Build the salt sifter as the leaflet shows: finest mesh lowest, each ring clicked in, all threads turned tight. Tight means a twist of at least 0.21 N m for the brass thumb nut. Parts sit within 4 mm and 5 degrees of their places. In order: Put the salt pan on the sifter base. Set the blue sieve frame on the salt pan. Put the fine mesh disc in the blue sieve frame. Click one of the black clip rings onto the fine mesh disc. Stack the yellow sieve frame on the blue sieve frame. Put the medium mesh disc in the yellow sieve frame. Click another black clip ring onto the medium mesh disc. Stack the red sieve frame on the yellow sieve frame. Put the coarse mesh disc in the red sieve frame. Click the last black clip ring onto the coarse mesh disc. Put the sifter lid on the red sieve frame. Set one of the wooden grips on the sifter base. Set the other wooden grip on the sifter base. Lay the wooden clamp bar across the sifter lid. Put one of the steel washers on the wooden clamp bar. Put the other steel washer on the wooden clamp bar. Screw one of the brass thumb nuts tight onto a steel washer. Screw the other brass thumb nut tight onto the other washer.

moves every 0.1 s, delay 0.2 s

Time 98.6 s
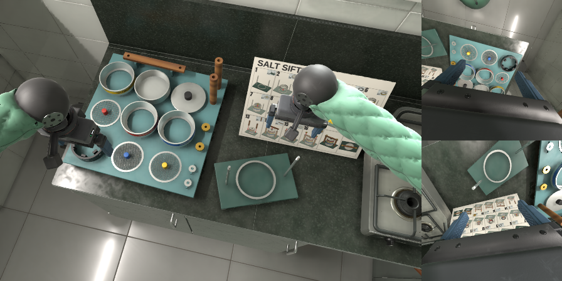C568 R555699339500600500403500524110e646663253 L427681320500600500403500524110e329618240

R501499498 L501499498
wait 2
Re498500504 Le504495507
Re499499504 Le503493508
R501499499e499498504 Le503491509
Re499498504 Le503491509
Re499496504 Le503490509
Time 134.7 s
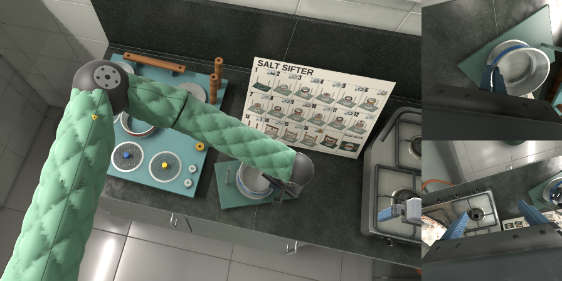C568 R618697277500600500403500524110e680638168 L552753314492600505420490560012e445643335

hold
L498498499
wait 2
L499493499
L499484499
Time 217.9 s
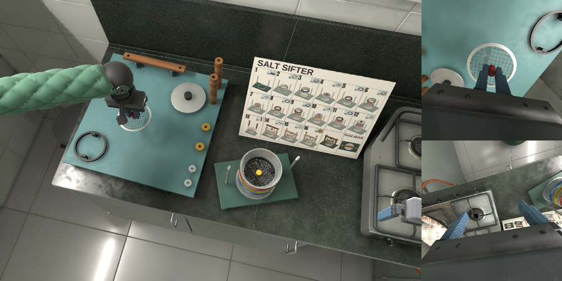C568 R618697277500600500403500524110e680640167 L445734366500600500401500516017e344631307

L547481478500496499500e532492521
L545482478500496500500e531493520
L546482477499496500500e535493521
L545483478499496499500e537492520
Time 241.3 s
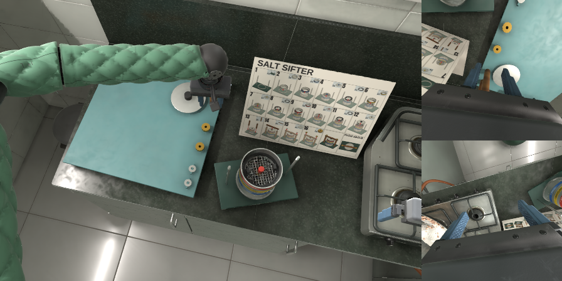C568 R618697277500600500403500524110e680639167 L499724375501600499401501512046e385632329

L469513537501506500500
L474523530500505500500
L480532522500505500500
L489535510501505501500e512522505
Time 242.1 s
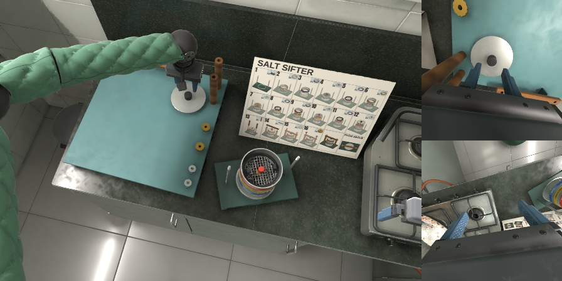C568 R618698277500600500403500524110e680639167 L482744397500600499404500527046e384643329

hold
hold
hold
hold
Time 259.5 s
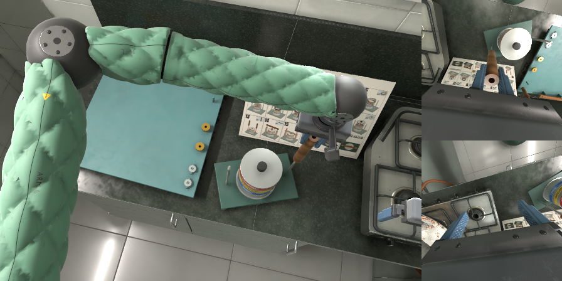C568 R618697277500600500403500524110e680638168 L564692326500600499404500529025e439611332

hold
L499498499
hold
hold
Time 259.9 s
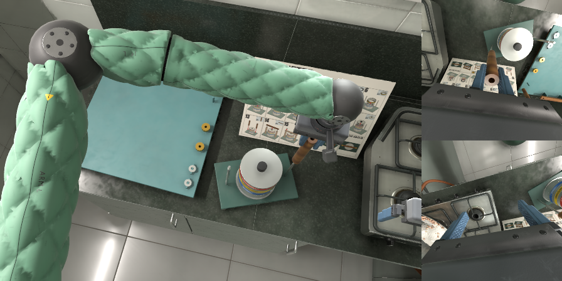C568 R618697277500600500403500524110e680638168 L564693326500600499404500529025e439612332

hold
L498505499e506507501
L498514499e509509501
L498527499
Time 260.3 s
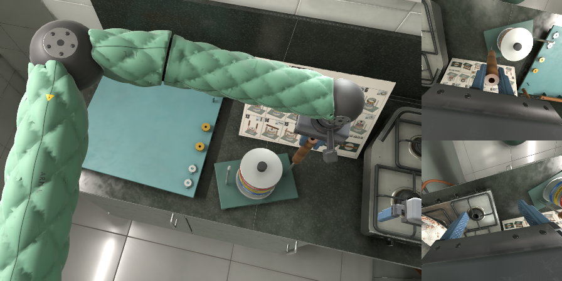C568 R618697277500600500403500524110e680638168 L564694326500600499404500529025e440612332

L499538499
L499545499
L498547499e514529503
L498548499e514528502
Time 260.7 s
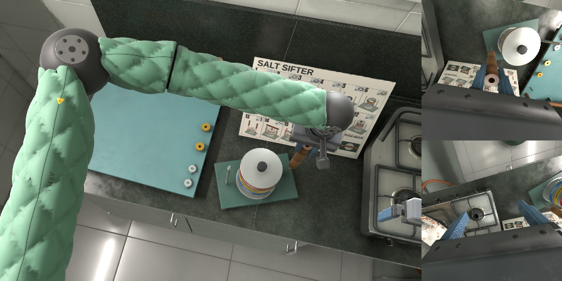C568 R618697277500600500403500524110e680638168 L564710326500600499404500529025e442621334

L498545498
L499538498
L499528499
L498519499
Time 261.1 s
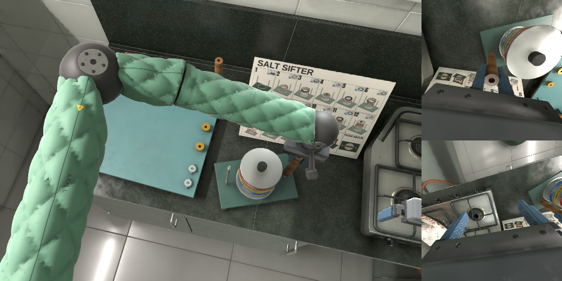C568 R618697277500600500403500524110e680639168 L564730326500600499404500529025e445631335

L498511499
hold
hold
L499499499500500500513
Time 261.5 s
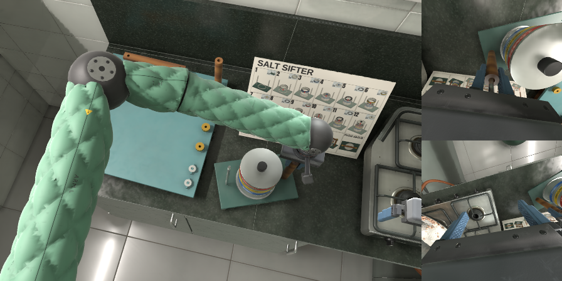C568 R618697277500600500403500524110e680639168 L564736326500600499404500529025e445635335

hold
hold
hold
hold
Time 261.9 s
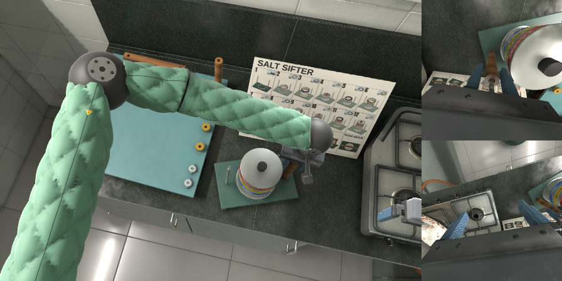C568 R618698277500600500403500524110e680639168 L564736326500600499404500529038e446635335

hold
L498491499e506497499
L498482499
L499468500
L498457500
L496450502e497477498
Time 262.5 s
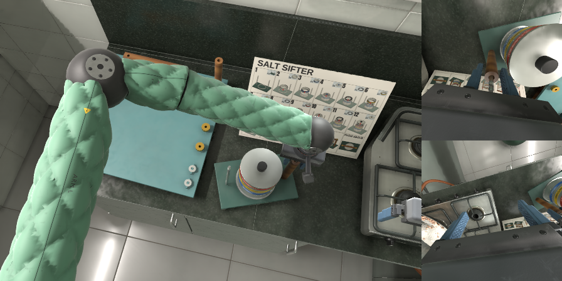C568 R618698277500600500403500524110e680639168 L564731326500600499404500529038e445630335

L493450507500500500508e494477498
L486458519e487484499
L477468531e480491500
L472478539e478498501
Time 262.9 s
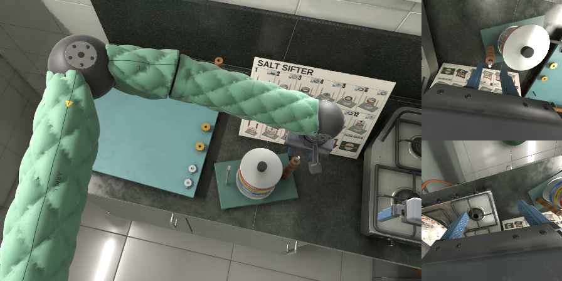C568 R618697277500600500403500524110e680638168 L562711329500600500404500529038e438620334

L469485543500499500500e478501501
L469489544e480504501
L470488542e484505501
L469487543e484502500
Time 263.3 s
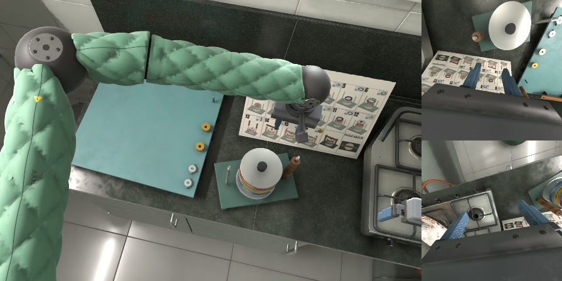C568 R618698277500600500403500524110e680638168 L551703346500600499404500528046e426618334

L470488542
L470489542
L469490543
L468492543e492505500
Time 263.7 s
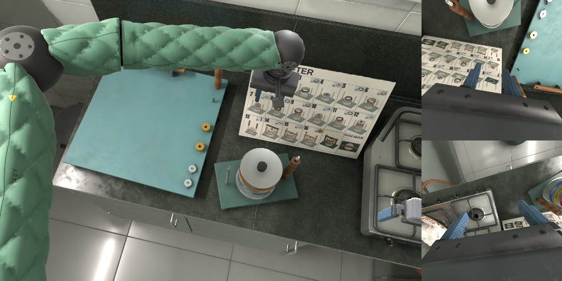C568 R618697277500600500403500524110e680638167 L538698365500600499404500528046e416618334

L469494543500499500500e495504500
L470497543
L469502544
L470509541
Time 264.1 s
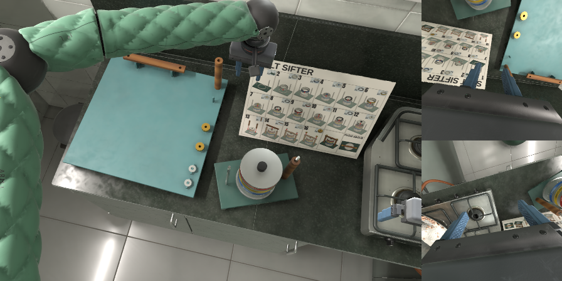C568 R618697277500600500403500524110e680638167 L525695384500600499404501528046e410619333

L471517539e505518503
L474528535e509522504
L480535527501499500500e512527505
L488537516e513525504
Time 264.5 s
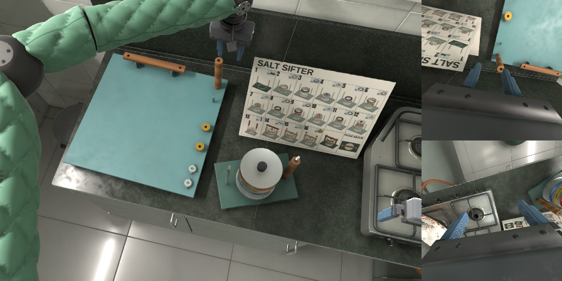C568 R618697277500600500403500524110e680638167 L513701403500600499404501527046e408625334

L493532508e514522504
L497523502e512520503
L498513500501500500500e512516503
L498505499e511509502
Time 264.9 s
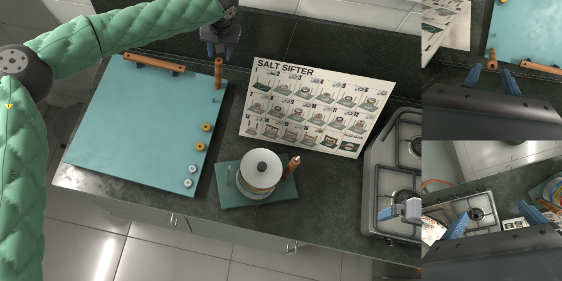C568 R618698277500600500403500524110e680638167 L509717410500600499404500527046e409633335

hold
L499498499
hold
hold
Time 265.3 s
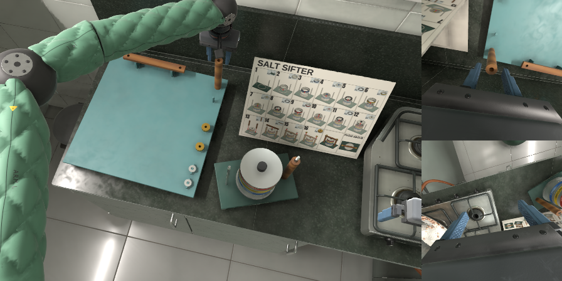C568 R618697277500600500403500524110e680638167 L509719410500600500404500527046e409633335

hold
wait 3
L498503499
L499509499
L499516499
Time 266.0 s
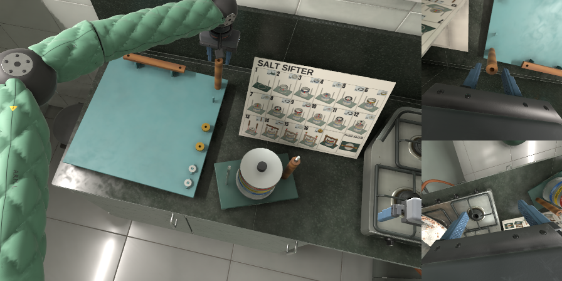C568 R618697277500600500403500524110e680638167 L509720410500600500404500527046e409634335

L499519499
L498516498
L498509498
L499503499501500500500
